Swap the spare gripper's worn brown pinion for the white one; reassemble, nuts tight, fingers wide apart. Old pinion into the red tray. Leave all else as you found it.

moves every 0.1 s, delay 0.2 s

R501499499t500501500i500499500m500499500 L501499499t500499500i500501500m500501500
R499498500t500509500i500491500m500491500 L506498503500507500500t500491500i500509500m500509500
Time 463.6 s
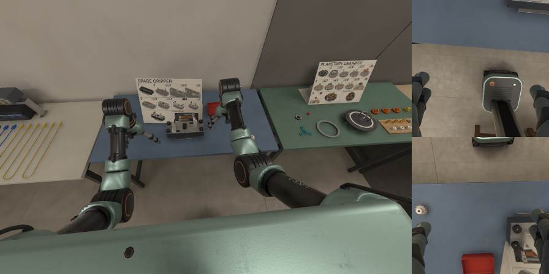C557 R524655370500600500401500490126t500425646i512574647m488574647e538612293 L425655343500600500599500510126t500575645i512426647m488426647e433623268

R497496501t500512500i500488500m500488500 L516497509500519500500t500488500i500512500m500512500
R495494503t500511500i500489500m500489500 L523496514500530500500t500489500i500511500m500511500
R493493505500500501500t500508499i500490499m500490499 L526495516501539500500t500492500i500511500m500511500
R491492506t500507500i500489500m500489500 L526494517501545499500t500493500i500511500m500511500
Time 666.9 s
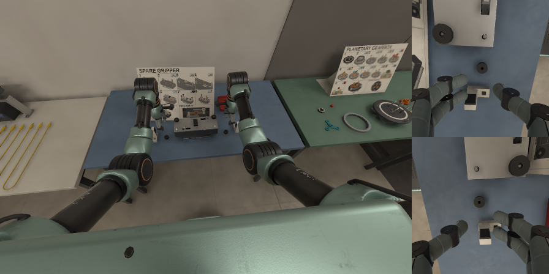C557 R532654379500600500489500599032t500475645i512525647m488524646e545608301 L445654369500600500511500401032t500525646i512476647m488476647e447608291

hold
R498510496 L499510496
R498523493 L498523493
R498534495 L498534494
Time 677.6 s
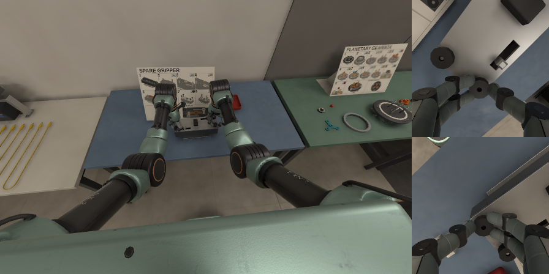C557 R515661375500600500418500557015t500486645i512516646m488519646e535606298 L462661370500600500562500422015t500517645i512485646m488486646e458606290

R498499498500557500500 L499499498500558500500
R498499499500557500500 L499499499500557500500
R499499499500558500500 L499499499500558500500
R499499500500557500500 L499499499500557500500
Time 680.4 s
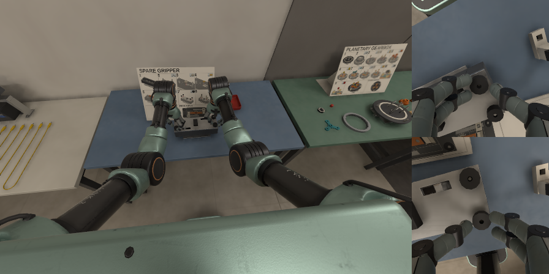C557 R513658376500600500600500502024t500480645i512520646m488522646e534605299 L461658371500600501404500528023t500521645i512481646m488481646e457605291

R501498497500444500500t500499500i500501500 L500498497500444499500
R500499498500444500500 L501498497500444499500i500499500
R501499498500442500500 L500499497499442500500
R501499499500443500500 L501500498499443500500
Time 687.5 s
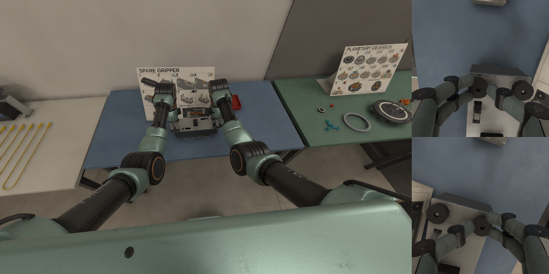C557 R514661376500600500543500410015t500484644i512515646m488517646e535605299 L462661371501600500485500599015t500516645i512484646m488484646e457605290

R500492498501467501500t500498500i500502500m500502500 L499492497500468500500t500502500i500498500m500498500
R499491497501451501500i500502500m500502500 L499491498500451500500t500503500i500496500m500497500
R499494497500445500500t500499500i500502500 L500494498500444500500
R500497498500443499500t500498500i500503500m500501500 L500497498500443500500t500503500i500498500
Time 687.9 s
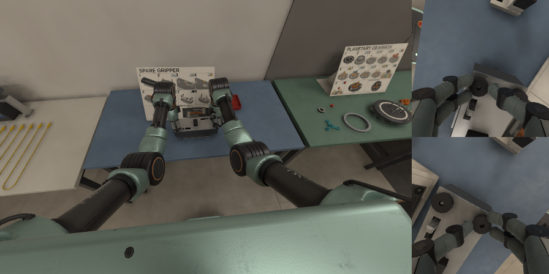C557 R514659376499600500571501429019t500482645i512517646m488519646e535605299 L461659370501600500453500588019t500519646i512482646m488482646e457605290

R500499499500443500500t500497500i500503500m500501500 L500499498500444500500i500499500m500498500
R500500498500443500500m500502500 L500499498500443500500t500502500
R501499498500444500500t500498501i500502501 L500499498500444500500i500499500
R501498497500443500500 L500499497500443500500
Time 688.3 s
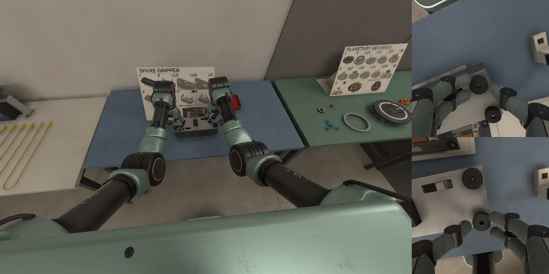C557 R513658376500600500600500507023t500479645i512520646m488520646e534605299 L461658370500600501403500523025t500522646i512479646m488480646e457606290

R501498498500443500500 L500499497500443500500
R501499498500443500500t500499500 L500499498500443499500
R501499498500443500500 L501499498500443499500
R501499498500442500500 L501499498500442500500
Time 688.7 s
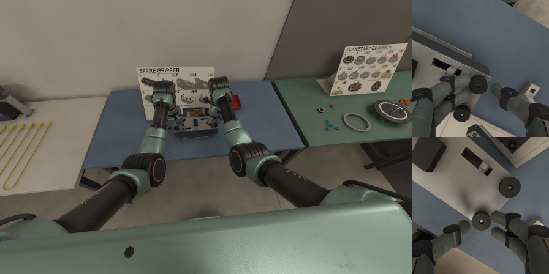C557 R514658376500600500561500579026t500478646i512522647m488522646e534605299 L461658370500600501418500442026t500522646i512479646m488479646e457606290

R501499499500442500500 L501499498500442500500
R501499499500442500500 L501499499500442500500
R501499499500443500500 L501499499500443499500
R501498499500443500500 L501498499500443499500
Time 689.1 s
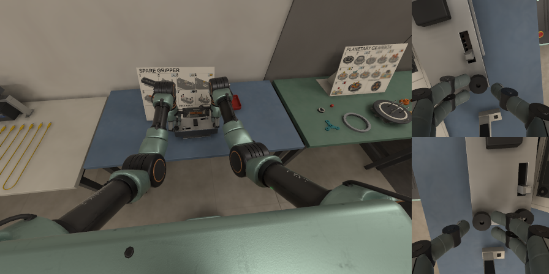C557 R514658376500600500479500598027t500477645i512522647m488522646e534606298 L462658370500600501491501400027t500522646i512479646m488479646e458606290

R501498499500443500500 L500499499500443500500
R501499500500442500500 L501499499500442500500
R501499500500443500500 L501499499500443500500
R500499500500443500500 L501498500500443500500
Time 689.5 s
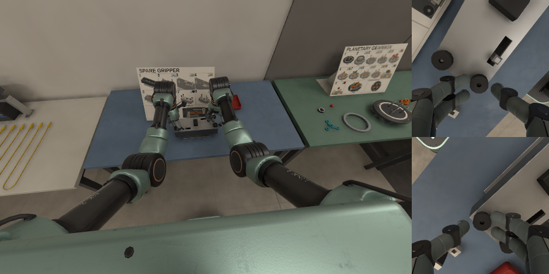C557 R514658376500600500413500549027t500477645i512522647m488522646e535606298 L462658370500600500569500428027t500522646i512479646m488479646e458606290

R500499499500444500500 L500499500500444500500
R500500499500442500500 L500500500500442500500
R499502499500443500500 L500502500500443500500
R499504500500443500500 L499503500500443500500
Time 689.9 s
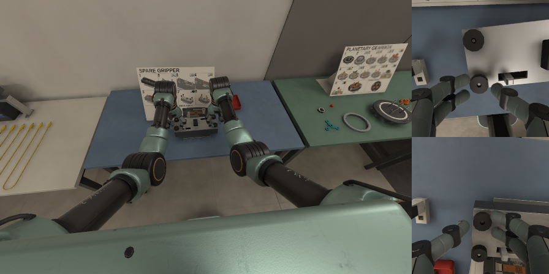C557 R514658376500600500406500466027t500477645i512522647m488522646e535605299 L462658370500600500600500505027t500522646i512479646m488479646e458605290

R499504500500443500500 L499504499500443500500
R500503499500442500500 L499503499501442500500
R500501499500446500500 L499501499500446500500
R500500498500465500500 L500500499500465500500
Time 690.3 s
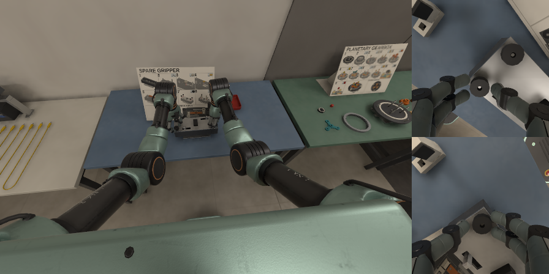C557 R514660377500600500464500407027t500477645i512522647m488522646e535605299 L462660371500600500561500579027t500522646i512479646m488479646e457605291

R500499499500487501500 L500499499500487500500
hold
R500499499501500500500
hold
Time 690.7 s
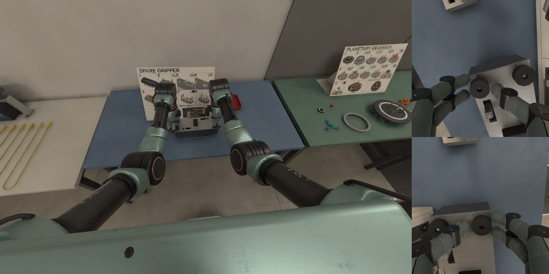C557 R514661377500600499506500400027t500477645i512522647m488522646e535605299 L462661371500600500524500597027t500522646i512479646m488479646e457605291

hold
R500498498500501500500t500503500i500496500m500497500 L500499499500501500500t500496500i500503500m500503500
R500499498500502500500t500505500i500494500m500496500 L500499499500502500500t500495500i500505500m500504500
R500499499500504500500m500496500 L500499499501504500500t500495500m500504500
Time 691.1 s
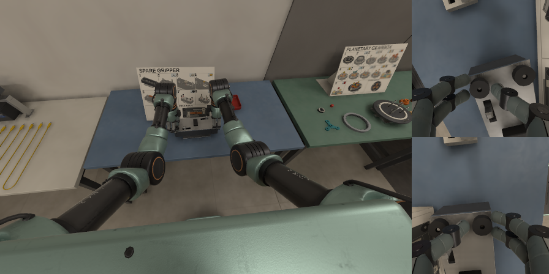C557 R514661377500600500506500400027t500477645i512521647m488522646e535605299 L462661371500600500524500597026t500522646i512479646m488479646e457605291

R500499499500510500500t500505500i500495499m500496500 L500499498501510500500t500499500i500505500m500504500
R501498499500528500500t500504498m500497499 L501499498500528500500t500498499i500501500m500501500
R501499498500546500500t500514494i500488495m500489496 L501499498500546500500t500488496i500507498m500506498
R501499498500556500500t500522489i500482492m500482492 L501498498500556500500t500478490i500514494m500513495
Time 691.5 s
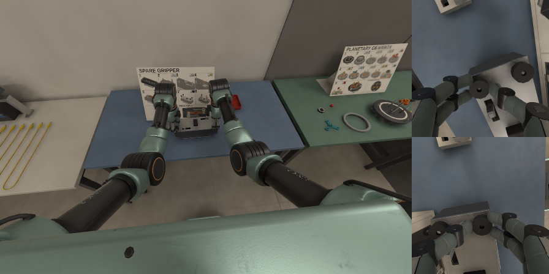C557 R514661377500600500493500400019t500482646i512517647m488519647e535605299 L462661371500600501536499593020t500520646i512483647m488483646e457605290

R501498498500556500500t500524488i500481492m500480492 L500499498500556500500t500473486i500520491m500518492
R500498498500558500500i500481492 L500498497500558500500t500475487m500518492
R500498498500557500500 L499498497501557500500t500475488i500520492m500519493
R500498498500558500500 L499498497501558500500
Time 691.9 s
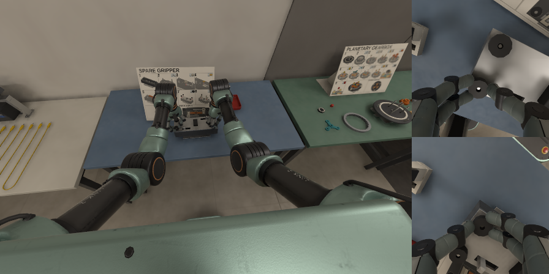C557 R514661376500600500423500436015t500484644i512515646m488517646e535605299 L462661370500600500592500538015t500516645i512484646m488484646e457605290

R500498498501558500500 L499498497500558500500m500518493
R500498499501558500500 L499498498500557501500
R500498499500558500500 L499498498500558500500
R500498499500557500500 L499498498500557500500
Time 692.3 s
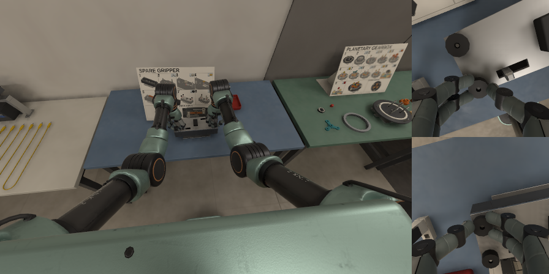C557 R514661376500600500401500517015t500484644i512515646m488517646e535606298 L462661370500600500589500455014t500516645i512484646m488484646e457606290

R500498499500556500500 L498498498500556500500
R500498499500557500500 L498498498500558500500
R500498499500558500500 L499498498500558500500
R500498499500557500500 L499498499501557500500
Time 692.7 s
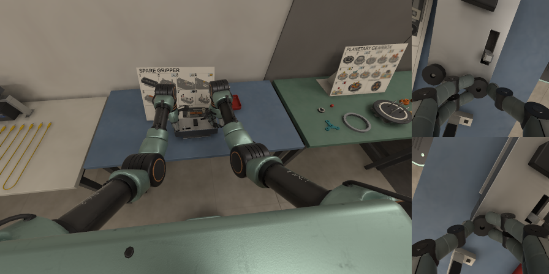C557 R514661375500600500448500585015t500484644i512515646m488517646e535606298 L462661370500600500525500403014t500516645i512484646m488484646e457606290

R501498499500557500500 L499498499500557500500
R501498499500557500500 L499498499500556500500
R501498499500558500500 L499498499500557500500
R501498499500556499500 L499498499501557500500
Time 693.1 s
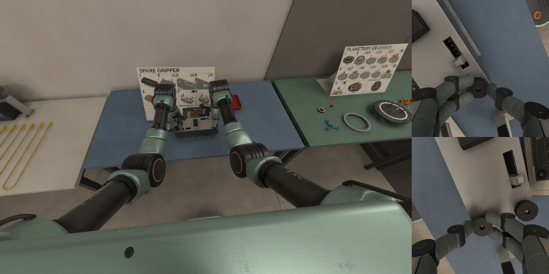C557 R514661375499600500531500595015t500484644i512515646m488517646e535606298 L461661370500600500443500418014t500516645i512484646m488484646e457606290

R501498499500556500500 L500498499501557501500
R501498499500557500500 L500498499500556501500
R501498499500557500500 L500498499500556501500
R501498499500557500500 L500498499500558500500
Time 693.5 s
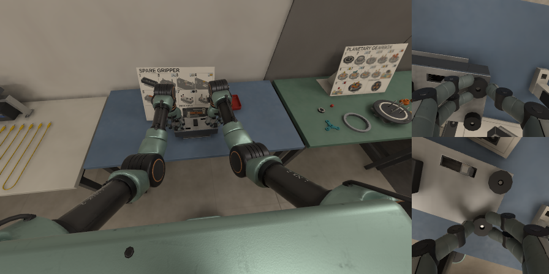C557 R513661376499600500592500540015t500484644i512515646m488517646e535606298 L461661370500600501401500489014t500516645i512484646m488484646e457606289

R501498499500556500500 L501498499500557500500t500476488i500520491m500519492
R501498499500557500500 L501498499500557500500
R501498498500558500500 L501498498501558500500
R501498498500557500500 L501498498501556500500
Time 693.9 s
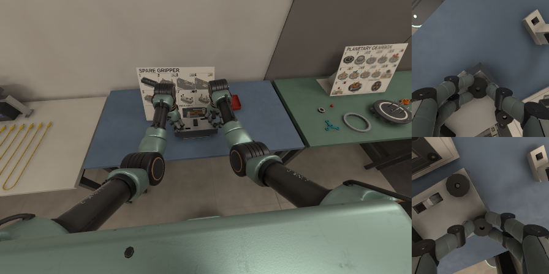C557 R513661376500600500590500457015t500484644i512514646m488517646e534605298 L461661370500600500426500568014t500516645i512484646m488484646e457605290

R501498498500541500500 L501498498500541501500
R500498498500518500500 L500498498500518501500
Rt500519491i500485494m500483493
Rt500515494i500488496m500486495
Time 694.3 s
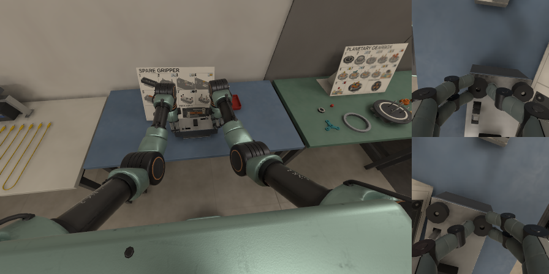C557 R514661376500600500544500410015t500484644i512514646m488517646e535605299 L462661371500600500485500599014t500516645i512484646m488484646e457605290

hold
hold
Rt500516493
R499497498
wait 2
R499496497500497500500t500511496i500492497m500491497 L499496498500497500500t500484493i500513495m500513495
R499494497500490500500t500503499i500498499m500498499 L499495498500490500500t500496499i500503499m500503499
R499492497500472500500t500499500i500501500m500501500 L499492497501471500500t500501500i500499500m500499500
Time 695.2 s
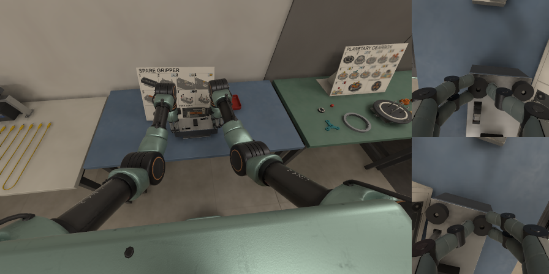C557 R514661376500600500543500410015t500483645i512515646m488517646e534605299 L461661371500600500486500599014t500516645i512484646m488484646e457605290

R498490497501453500500t500498500i500502500m500502500 L499490497501453500500t500502500i500498500m500498500
R499491497501445500500t500497500i500503500m500503500 L499491497500445500500t500503499i500497499m500497499
R500497497500444500500i500503500m500502500 L500496498500444499500t500504500i500497500m500497500
R501499499499442500500i500504500m500502500 L500499499500443500500i500497500m500497500
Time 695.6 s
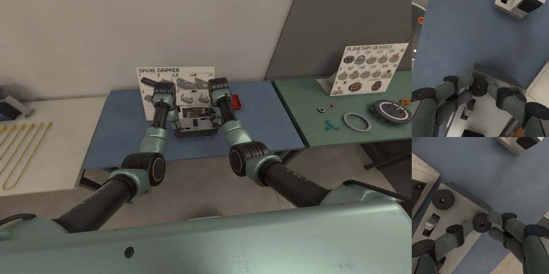C557 R513659376500600500575500434018t500482645i512517647m488518646e534605298 L461659370500600500447500585018t500518646i512483646m488482647e457606290

R501500500500443500500t500498500 L499500499500443500500
R501499499500443500500i500502500 L500500498500443500500t500502500
R501499497500442500500 L500499497500442500500
R501498497500444500500 L501498497500444499500t500501500i500499500
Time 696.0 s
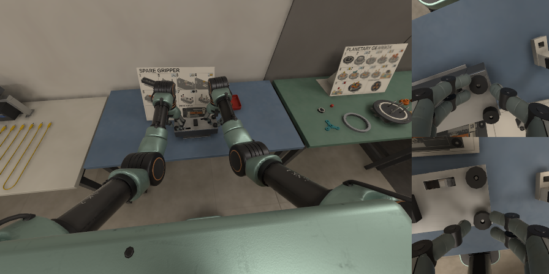C557 R513658376500600500599500512024t500479645i512520647m488521646e534605299 L461658370500600500402500517025t500521645i512480646m488479646e457606290

R501499497500444500500 L501499498500443499500
R501499498500442500500 L500499498500442500500
R501499499500443500500 L500499498500443500500
R501499499500442500500 L501499498500442500500
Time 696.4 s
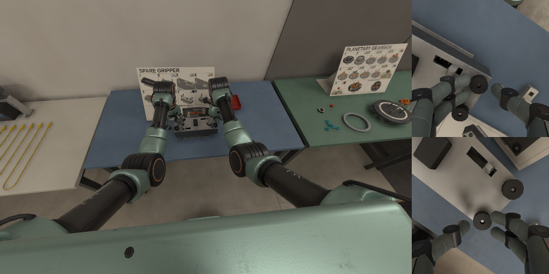C557 R513658375500600500555500583026t500478645i512521647m488521646e534606298 L461658370500600500423501436027t500523645i512479646m488479646e457606290

R501499499500443500500 L501499498500443500500
R501498499500443500500 L501499499500443500500
R501498499500443500500 L501499499500444499500
R501499499500443500500 L501499499500443499500
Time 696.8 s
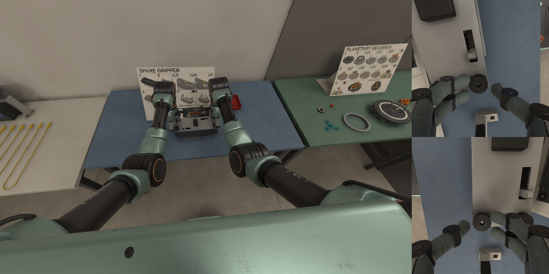C557 R514658375500600500473500596026t500478645i512521647m488521646e534606298 L461658370500600500498500400027t500523645i512478646m488479646e458606290

R501499499500443500500 L501499499500443500500
R501499500500443500500 L501498500500443500500
R500499500500442500500 L501498500500442500500
R500499500500443500500 L500499500500443500500
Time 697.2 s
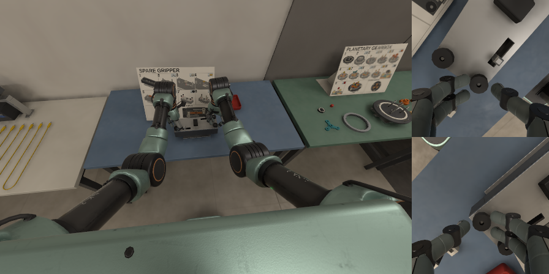C557 R514658376500600500410500544026t500478645i512521647m488521646e534606298 L462659370500600500573500432027t500523645i512478646m488479646e458606290

R500500499500443500500 L500500500500443500500
R500501499500443500500 L500501500500443500500
R499503499500443500500 L500503499500443500500
R499504500500442500500 L499504499500442500500
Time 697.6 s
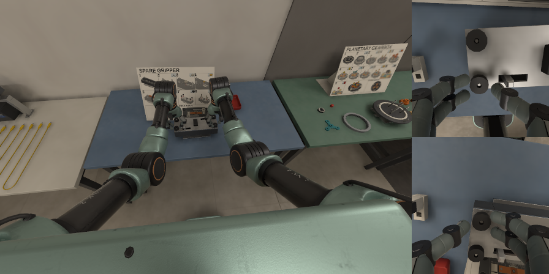C557 R514658376500600500408500460026t500478645i512521647m488521646e535605299 L462659370500600500599500511027t500523645i512478646m488479646e457605290

R499504499500443500500 L499504499500443500500
R499502499500444500500 L499502499500444500500
R499500498500459500500 L499500499500459500500
R500499499500482501500 L500499499500482500500
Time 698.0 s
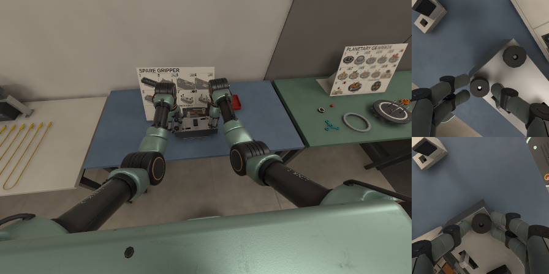C557 R514660376500600500469500405026t500478645i512521647m488521646e535605299 L462661371500600500557500582027t500523645i512478646m488479646e457605291

hold
R501499499501500500500
hold
R500499498500500500500
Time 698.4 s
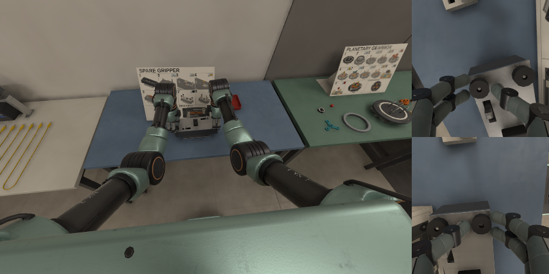C557 R514661376500600499506500400026t500478645i512521647m488521646e535605299 L462661371500600500523500597027t500523645i512478646m488479646e457605291

Rt500501500i500498500m500499500 Lt500499500i500501500m500501500
R500498499500501500500t500504500i500495500m500496500 Lt500495500i500504500m500504500
R500498499500502500500 L500499498500502500500
R500499499500503500500t500504500i500495500m500496500 L500499498500504500500t500495500i500504500m500504500
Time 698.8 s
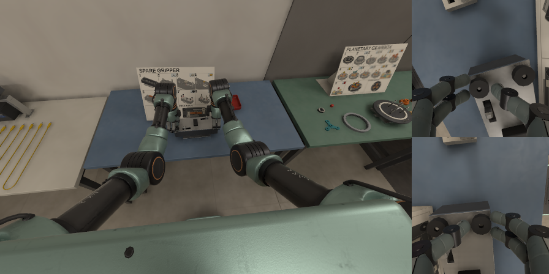C557 R514661376500600500506500400025t500478645i512520647m488521646e535605299 L462661371500600500524500597026t500522645i512479646m488479646e457605291

R500499498500506500500t500501500i500499500m500499500 L500499498500506500500t500501500i500504500m500504500
R500499498500522500500t500511496i500491497m500492498 L500499498500521500500t500498499i500501500m500501500
R501499498500542500500t500520491i500484493m500485494 L501499498501542500500t500487495i500508497m500508497
R501499498500553500500t500525487i500480491m500481492 L501499499501553500500t500477490i500514494m500514494
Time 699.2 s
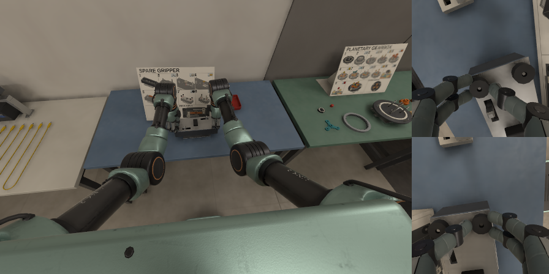C557 R514661376500600500496500400020t500481646i512517647m488518647e535605299 L462661371500600500533500594020t500520646i512482647m488483647e457605291

R501499498500557500500m500483493 L500499498500557500500t500474487i500519492m500518492
R501498498500556500500t500525488i500481492m500483493 L500498498500557500500t500476488
R501498497500557500500 L500498497501557500500t500476488i500519492m500518492
R500498497500557500500 L499498497501557500500
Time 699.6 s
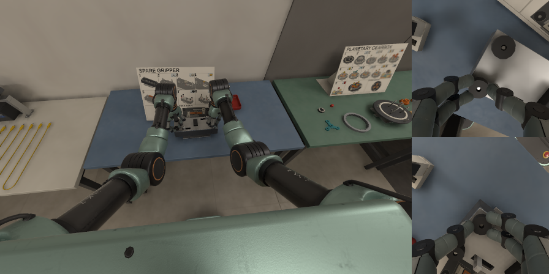C557 R514661376500600500427500432015t500483644i512515646m488515645e535605299 L462661370500600500590500543015t500516645i512484646m488484646e457605290

R500498497500556500500 L499498498500556500500
R500498497500558500500 L499498498500558501500t500481491i500515494m500515494
R499498497500557500500 L499498498501557500500t500480491
R499498497500557500500 L499498498501557500500t500476489i500518493m500518493
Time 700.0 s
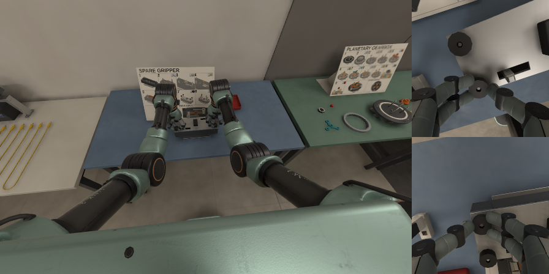C557 R514661376500600500401500511015t500484644i512515646m488515645e535606298 L462661370500600500592500461015t500516645i512484646m488485646e457606290

R499498497500557500500 L499498498500557500500t500476488
R499498497500556500500 L499498498500556500500
R498498498500557500500 L499498498500557500500i500519492m500519492
R498498498500557500500 L499498499500558500500
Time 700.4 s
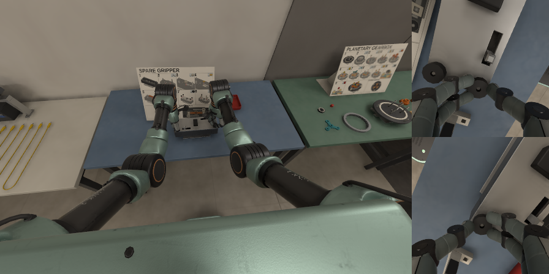C557 R514661375500600500442500582015t500484644i512516646m488516646e535606298 L462661370500600500531500405015t500516645i512484646m488484646e457606289

R498498498500557500500 L499498499500558500500
R498498498500558500500 L499498499500557500500
R499498499500557500500 L499498499500556500500
R499498499500558500500 L499498499500558500500t500478489i500518493m500518493
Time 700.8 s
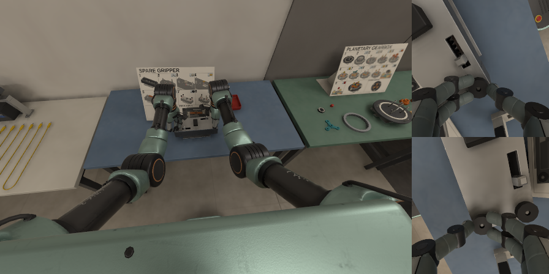C557 R514661375500600500523500597015t500484644i512516646m488516646e534606298 L461661370500600500449500414014t500516645i512484646m488485646e457606289

R499498499500557500500 L500498499501557500500t500476488i500519492m500519492
R499498499500557500500 L500498499501557500500
R499498499500557500500 L500498499500557501500
R500498499500557500500 L500498499500557501500
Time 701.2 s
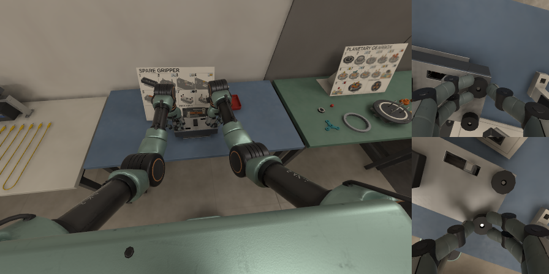C557 R513661375500600500589500545015t500484644i512516646m488516646e534606298 L461661370501600501402501482015t500516645i512484646m488484646e457606290

R500498499501557500500 L500498499500558500500
R500498499501558500500 L500498499500558500500
R500498499500558500500 L500498498500557500500
R501498499500557501500 L501498498501557500500
